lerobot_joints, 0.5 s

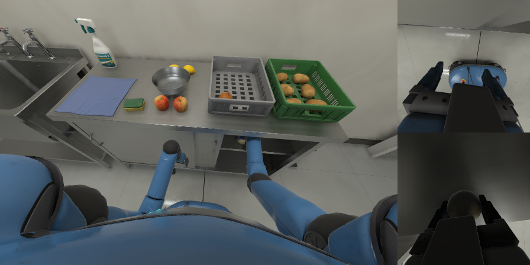R joints 5 23 62 2 -63 -6, 651 -261 578, 37 0 -93, 0 -100 0, 72. L joints -10 -7 117 -1 -104 3, 396 159 649, 9 -1 -100, -12 -99 0, 94. Torso joints 504. Camera 102 7 1418, 56 6 -82, 10 -100 0
{"right_j1.pos": 5.3, "right_j2.pos": 23.0, "right_j3.pos": 62.3, "right_j4.pos": 2.1, "right_j5.pos": -63.5, "right_j6.pos": -5.9, "right_grip.pos": 77, "left_j1.pos": -10.5, "left_j2.pos": -7.5, "left_j3.pos": 116.5, "left_j4.pos": -0.5, "left_j5.pos": -104.1, "left_j6.pos": 3.3, "left_grip.pos": 100, "t1.pos": 503.9}

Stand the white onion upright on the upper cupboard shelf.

{"right_j1.pos": 5.1, "right_j2.pos": 25.4, "right_j3.pos": 58.0, "right_j4.pos": 2.1, "right_j5.pos": -61.4, "right_j6.pos": -5.9, "right_grip.pos": 67, "left_j1.pos": -10.5, "left_j2.pos": -7.5, "left_j3.pos": 116.5, "left_j4.pos": -0.5, "left_j5.pos": -104.1, "left_j6.pos": 3.3, "left_grip.pos": 100, "t1.pos": 504.0}
